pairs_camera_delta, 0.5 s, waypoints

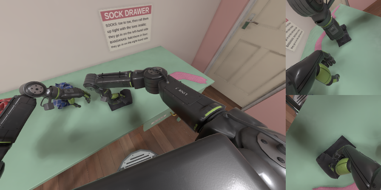R -130 16 626, 72 -7 69, -42 75 51, 3, tips 19 41 123, 20 61 126, 4 58 124, -13 53 121, -28 55 110. L -362 52 582, 0 61 80, -76 52 -40, 38, tips 15 -20 124, 21 -73 125, 4 -73 126, -12 -73 122, -28 -76 109. Base. Head -18 52. Camera 724, 0 -61 -79

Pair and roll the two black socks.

R: position x=+0 y=-5 z=-5 rotation rx=+0.2 ry=+0.1 rz=-0.1 grip=+10 thumb thumb_x=-4 thumb_y=-11 thumb_z=+1 index index_x=+1 index_y=+2 index_z=-1 middle middle_x=+0 middle_y=+5 middle_z=+0 ring ring_x=+0 ring_y=+10 ring_z=+0 little little_x=+1 little_y=+10 little_z=+0 | L: position x=+0 y=+0 z=+0 rotation rx=-0.1 ry=-0.1 rz=+0.0 grip=+1 thumb thumb_x=+0 thumb_y=+0 thumb_z=+0 index index_x=+0 index_y=+0 index_z=+0 middle middle_x=+0 middle_y=+0 middle_z=-1 ring ring_x=+0 ring_y=+0 ring_z=+0 little little_x=+0 little_y=+0 little_z=+0 | base forward=+0 left=+0 turn_left=+0.0
